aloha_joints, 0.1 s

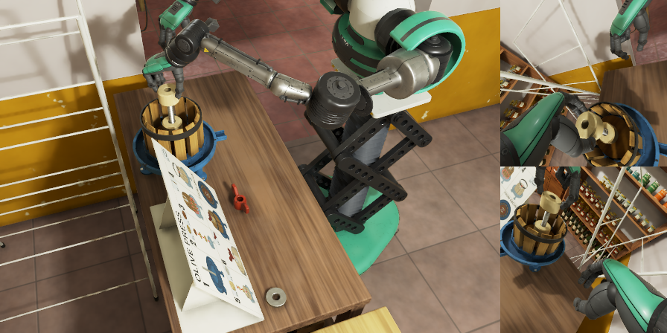R joints 66 61 -49 107 69 -73 20, 540 -239 233, 0 1 -100, 94 34 0, 26, tips 15 26 124, 24 67 125, 6 67 125, -10 40 66, -21 39 60. L joints 94 20 -74 67 86 -68 -5, 621 -3 274, 0 1 -100, -63 77 1, 48, tips 15 -16 124, 23 -79 125, 6 -79 125, -10 -43 55, -22 -41 50. Torso joints 271. Base. Camera 758 940 1018, -25 -63 -74, -94 34 2
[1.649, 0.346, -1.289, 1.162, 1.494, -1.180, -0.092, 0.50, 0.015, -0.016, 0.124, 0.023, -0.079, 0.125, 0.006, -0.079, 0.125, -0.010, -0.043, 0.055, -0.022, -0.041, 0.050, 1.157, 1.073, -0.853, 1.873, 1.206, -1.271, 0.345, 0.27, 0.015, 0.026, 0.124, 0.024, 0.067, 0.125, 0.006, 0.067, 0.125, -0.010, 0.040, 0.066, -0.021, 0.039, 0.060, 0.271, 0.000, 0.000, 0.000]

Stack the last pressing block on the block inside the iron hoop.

[1.637, 0.350, -1.292, 1.169, 1.488, -1.171, -0.091, 0.35, 0.015, -0.027, 0.123, 0.023, -0.073, 0.125, 0.006, -0.073, 0.124, -0.010, -0.042, 0.056, -0.022, -0.041, 0.050, 1.157, 1.073, -0.853, 1.873, 1.206, -1.271, 0.345, 0.27, 0.015, 0.026, 0.124, 0.023, 0.067, 0.125, 0.006, 0.067, 0.124, -0.010, 0.041, 0.065, -0.021, 0.039, 0.060, 0.271, 0.000, 0.000, 0.000]
